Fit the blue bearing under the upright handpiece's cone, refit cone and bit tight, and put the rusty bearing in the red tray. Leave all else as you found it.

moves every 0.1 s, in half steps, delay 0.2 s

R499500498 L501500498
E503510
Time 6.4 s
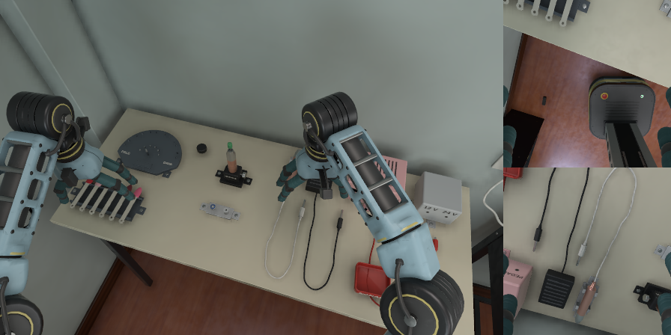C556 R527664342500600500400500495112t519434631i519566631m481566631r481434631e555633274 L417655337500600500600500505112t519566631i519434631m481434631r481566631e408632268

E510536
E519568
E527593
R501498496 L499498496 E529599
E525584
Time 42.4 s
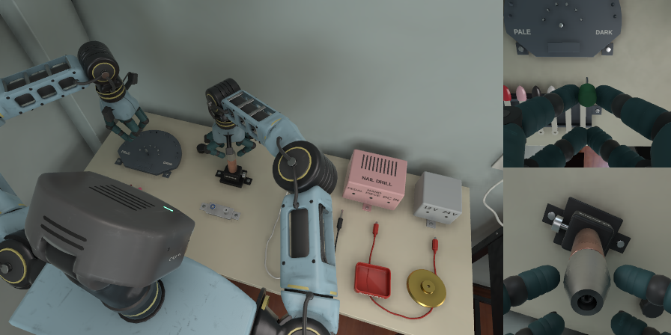C556 R479703394500600500400500490032t519476609i519524609m481524609r481476609e520633331 L417675391500600500595500469008t518512630i519488631m481494630r481506630e357623345

R502498495t500509494i500487492m500486492r500513492 Li497513494
Rt500505500i500495500m500495500r500505500 Li497514494
Rt500499501i500501501m500497502r500503502 Li497514494
Rt500500501i500499500m500501502r500499502 Li497513494
Rt500509494i500486490m500489493r500511493 Li497513494
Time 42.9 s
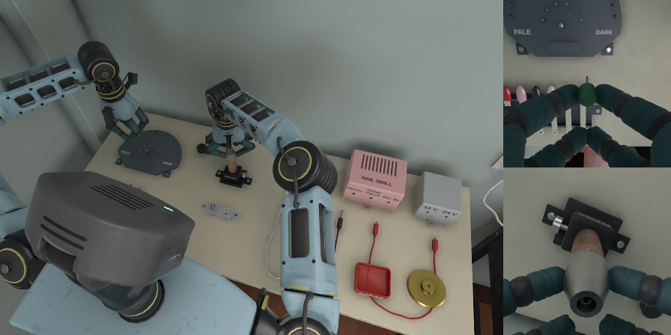C556 R479703394500600500400500490022t519481609i519519608m481515606r481485606e520633330 L417675391500600500595500469008t519512630i519488631m481494630r481506630e357623345

Rt500516487i500477480m500480482r500520482 Li498513494
R501498497t500518484i500475474m500479478r500521478 Li498513494
Rt500516486i500476477m500488490r500512490 Li498513494
Rt500516488i500476480m500489494r500511494 Li498513495
R501496497500494500500t500516489i500477481m500490495r500510495 Li498513495
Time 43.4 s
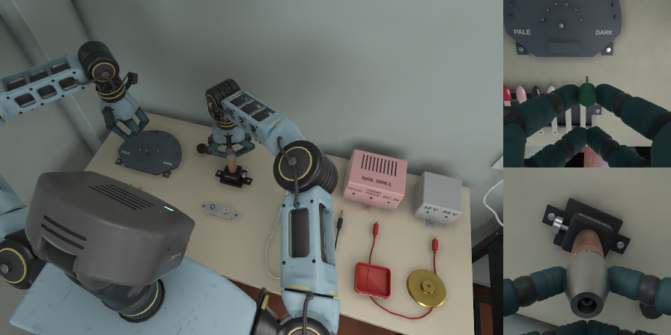C556 R479703394500600500401500490018t519483607i519517607m481505600r481495600e520633330 L418675391500600500595500469008t519512630i519488631m481494630r481506630e356623345

R498496496500480500500t500515490i500478482r500509494 Li498513494
R493496495500442500500t500514490i500479483m500491492 Li498514494
R487496491500402500500t500513491i500480485m500492493r500507494 Li498514494
R482498487500372500500t500512492i500481486m500494495r500506495 Li498513494
R482498482500358500500t500512493i500482487r500505496 Li498513494
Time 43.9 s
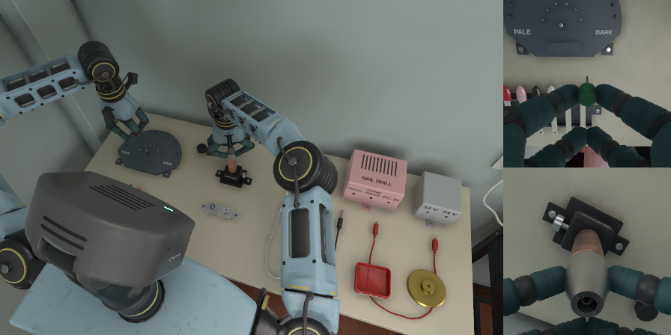C556 R479703394500600500404500473018t519483607i519518608m481505603r481495603e520633331 L417675391500600500595500469008t519512630i519488631m481494630r481506630e356623345

R485498479500354500500t500511493i500483488m500495496e504504500 Li498513494
R490498476500352500500t500511493e511502499 Li498513494
R494498474500352500500i500484489m500496497r500504497e516498496 Li499513494
R500498473500350500500 Lt499492497i499513495
R504498473500350500500 Li499513495
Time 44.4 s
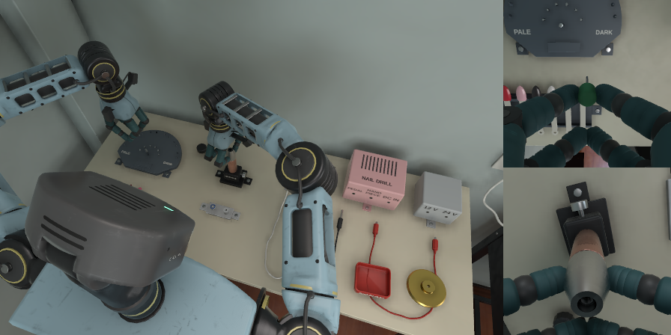C556 R475703391500600500468500405019t519483608i519518608m481505603r481494603e522634331 L417675391500600500595500469008t519512630i519488631m481494630r481506630e356623345

R509498473500352500500t500510494 Li499513494
R512498476500352500500 Li499514494
R518498477500352500500m500496497 Li499514494
R520496483498352501500 Li499513494
R522496486498352501500 Li499513494
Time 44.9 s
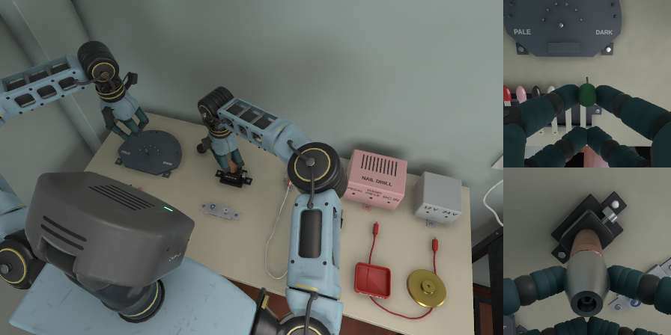C556 R476703386500600500565500424019t519483608i519518608m481505604r481494603e527634330 L417675391500600500595500469008t518512630i519488631m481494630r481506630e356623345

R525498492500352500500 Li499513494
R525498496501352502500 Li499513494
R525498501500352500500 Li499513494
R523498506500352500500 Li499513494
R522498511500350500500e501510502 Li499513494
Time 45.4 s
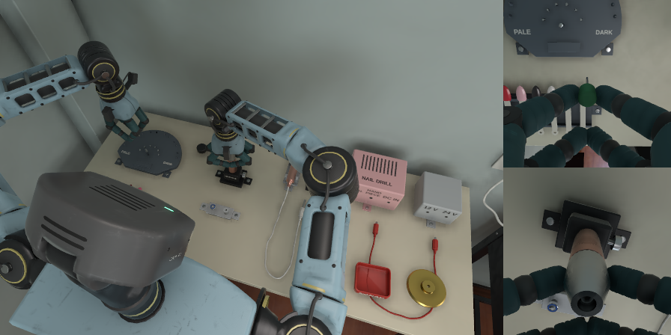C556 R481703385500600500599500516019t519482608i519518608m481505604r481494603e533637329 L418675391500600500595500469008t518512630i519488631m481494630r481506630e356623345

R519498515500350500500 Li499513495
R515498517500350500500 Li499513495
R510498520500352500500 Li499513494
R506498520500352500500 Li499514494
R501498520500358500500 Li499514494
